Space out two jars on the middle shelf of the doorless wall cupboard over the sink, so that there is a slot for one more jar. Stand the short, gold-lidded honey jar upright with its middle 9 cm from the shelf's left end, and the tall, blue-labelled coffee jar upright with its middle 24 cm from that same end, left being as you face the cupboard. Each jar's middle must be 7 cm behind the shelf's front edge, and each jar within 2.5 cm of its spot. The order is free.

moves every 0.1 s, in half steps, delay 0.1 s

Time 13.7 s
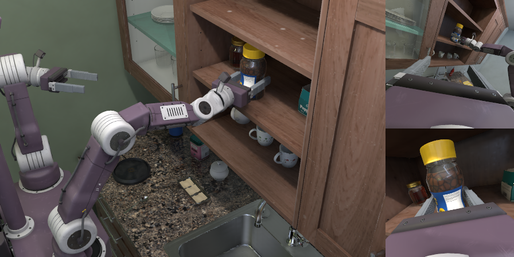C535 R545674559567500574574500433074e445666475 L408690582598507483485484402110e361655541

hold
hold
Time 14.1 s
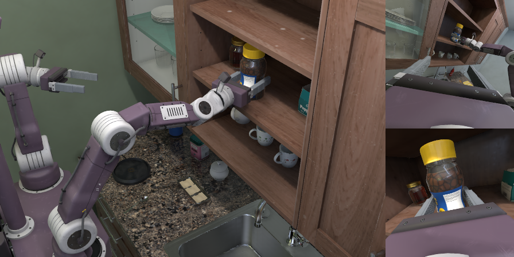C535 R545674559567500574574500433074e445666475 L408690582598507483485484402110e361655541

R497498498 L531492489501516506473
L564488482504522512500
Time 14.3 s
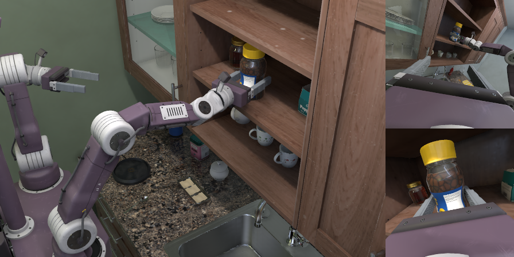C535 R545673559567500574574500433110e445666475 L411689581597510478479484403110e362655541

L595486478507520519500
L620480475509506520500
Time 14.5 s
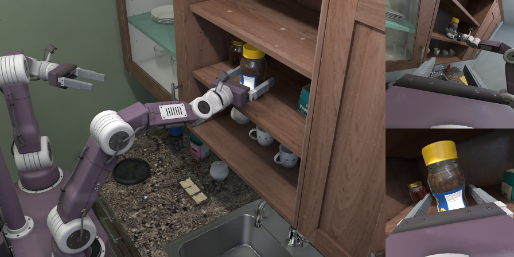C535 R544673560567500574574500433110e445666475 L421688579594516470472485405083e364655540

R502500494 L629476476508490517500
R490500482 L634474476508478510500
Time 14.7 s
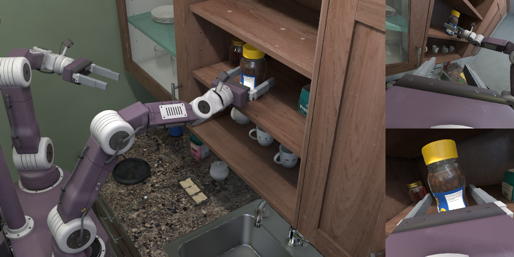C535 R545674560568500574574500432110e445666475 L435686577593524472475486404083e364655534

R476500471 L632474480507470504500
R458496454 L627472484507466500500
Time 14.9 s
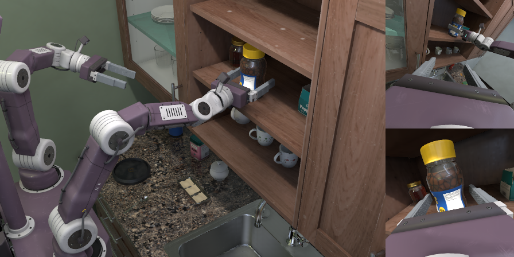C535 R543674557568500574574500432110e443664473 L450683575595527482484488402083e362655529

R446494444 L625470490508464498500
R437494436 L627472498507462497500
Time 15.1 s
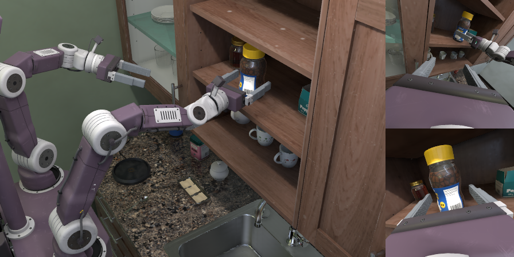C535 R538673551568500574574500432110e438661469 L464681574596527494496491401083e360655528

R433494434 L629474506508460495500
R435494430 L632474516509454494500
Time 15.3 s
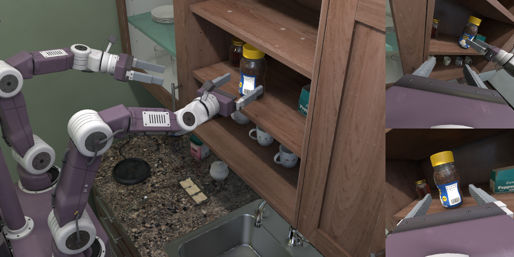C535 R530672544568499574574500432110e430657464 L477678574596526508510493401083e361655532

R439496432 L631478522510450492500
R452498445 L617480525510450488500
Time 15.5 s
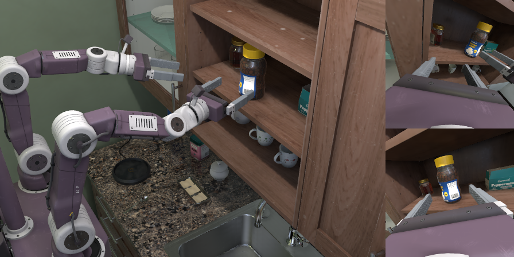C535 R524672536568499574574500432110e423656459 L491676577594523525527496404083e369655536

R468498465 L602476530512454484500
R482500484 L591472539515456481500
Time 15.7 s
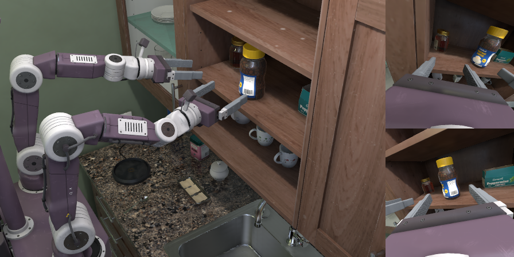C535 R520672532568500574574500432110e418655456 L502675580589518541542498409083e380657538

R493500496 L582480546516460479500
L568488550515466481500
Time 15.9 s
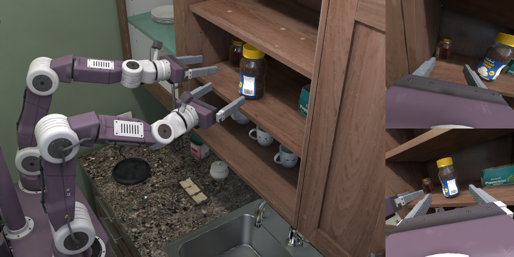C535 R519672531568500574574500432110e417655456 L512673585583510555555499417083e392661538

L556492550514472485500
L538494541509482489500
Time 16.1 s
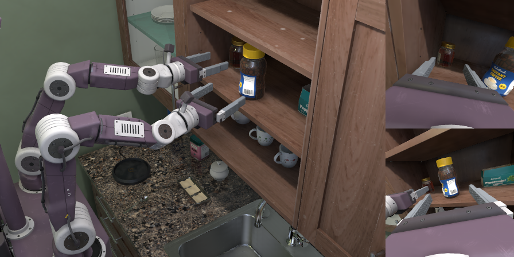C535 R520672531568500574574500432110e417655456 L518673590577504563563500423083e402666539

L523496527507492493500
L506494513
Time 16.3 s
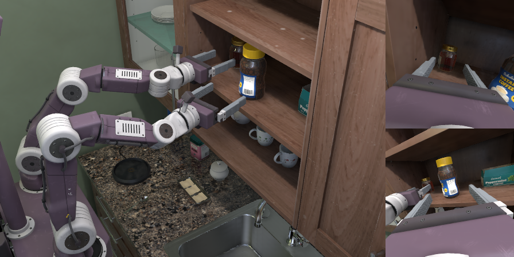C535 R520672532568500574574500432110e417655456 L522673593575501566566500425083e407669540

hold
hold
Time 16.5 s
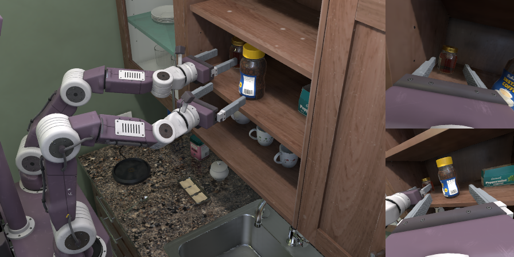C535 R520672532567500574574500433110e417655456 L522672593575500566566500425083e407669540

R496498500
L499500502
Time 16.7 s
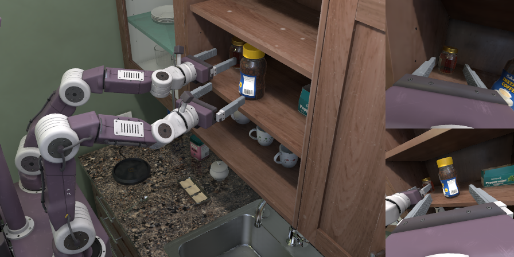C535 R519672531567500574574500433110e417655456 L521672593575500566566500425083e407669540

hold
hold
